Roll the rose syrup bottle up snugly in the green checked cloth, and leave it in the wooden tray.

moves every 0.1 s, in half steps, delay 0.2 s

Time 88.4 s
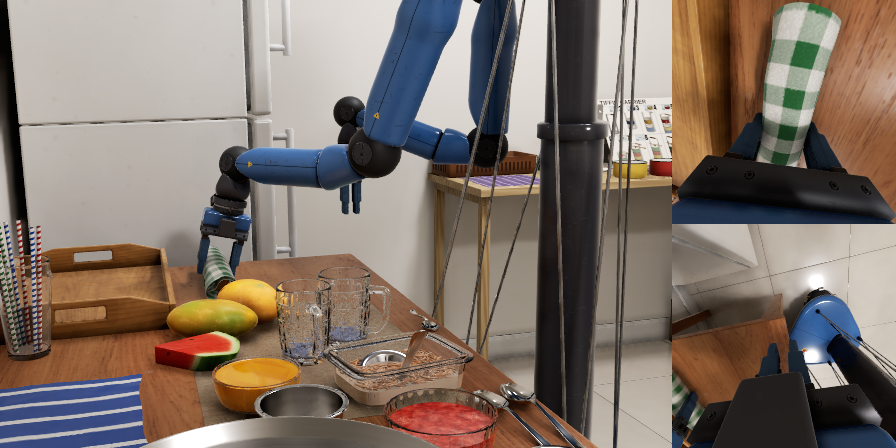C511 R506577702499600499597501523016e582538689 L434597642477597494594524523054e516531605

L496414496
L477418481
L454436461498500504500
L435466446498498506500
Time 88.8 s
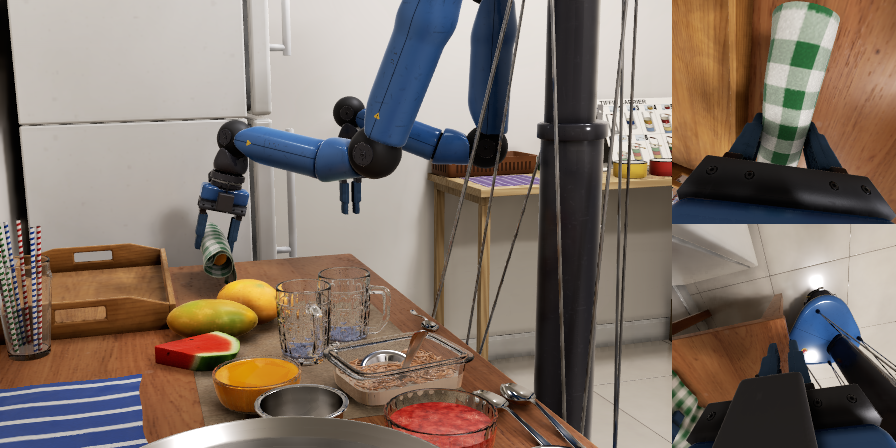C511 R505577702500600499597501523016e582538689 L433585642477597495594524523054e516532604

L425490438
L424498436498498504500
L424496436498500506500
L423496438498500508500
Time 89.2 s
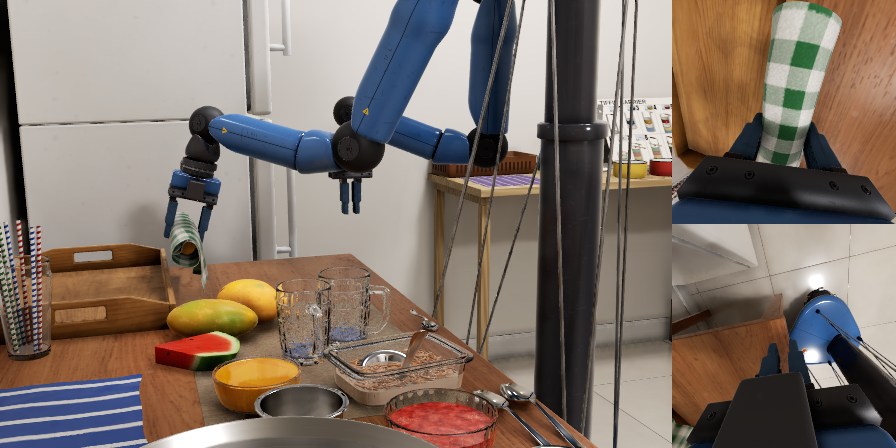C511 R505577702499600499597501523016e582538689 L418576629474596494594527523054e508529603

L425496438498498508500
L425494438500498506500
L423496440500500506500
L423500448
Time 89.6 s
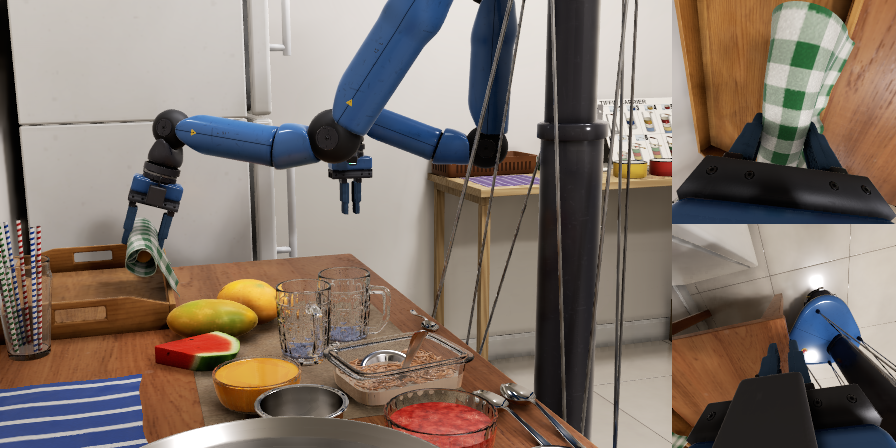C511 R506577702499600499597501523016e582538689 L401577615470595492592531524054e498524601

L426504456498500504500
L442504471498500504504
L459504486
L480500497
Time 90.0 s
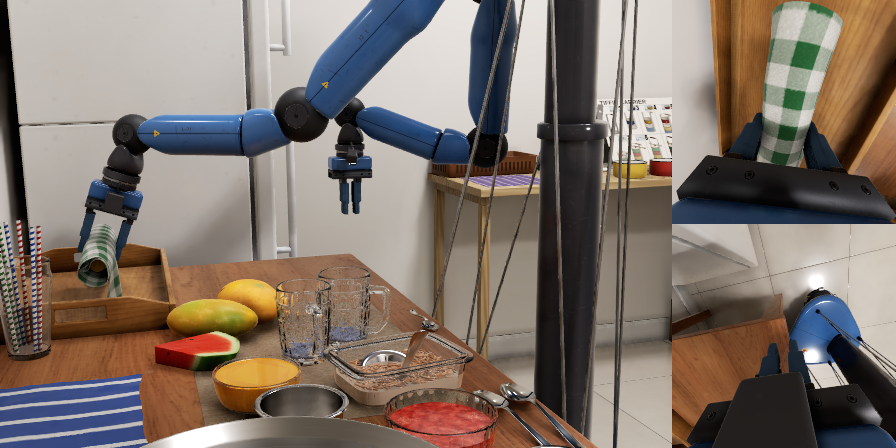C511 R505577702499600499597501523016e582538689 L384578604467594491591534523054e484514597

L496496500
hold
hold
hold
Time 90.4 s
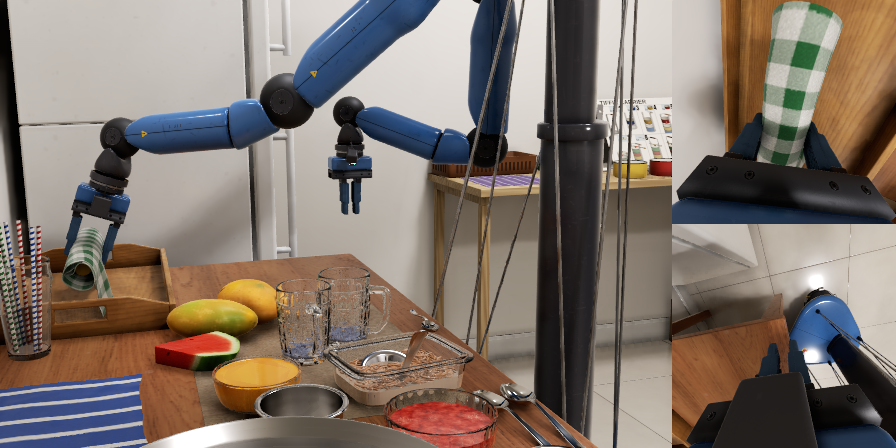C511 R505577702500600499597501523016e582538689 L380579603467594491591534523054e478508597

hold
hold
L510514503500498498500
L518534505502498496500
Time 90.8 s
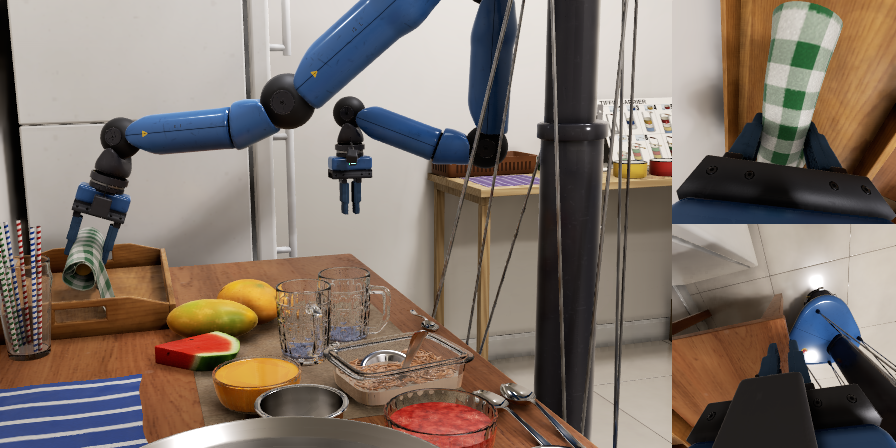C511 R505577702500600499597501523016e582538689 L380579603467594491591534523054e478508597

L526546507502500494500
L532548508502500492500
L541540510502500492500
L547528513502500492500
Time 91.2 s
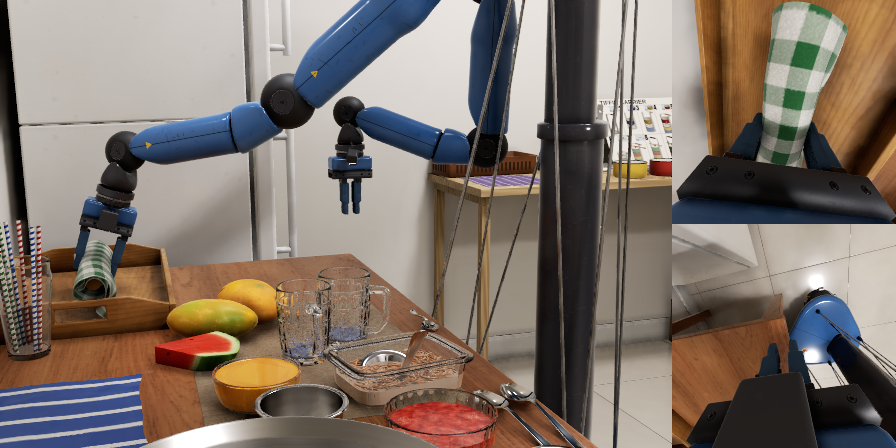C511 R505577702499600499597501523016e582538689 L385587604470595492592531524054e478508597

L551518515500500492500
L547510515500500494500
L533510510
L518512503
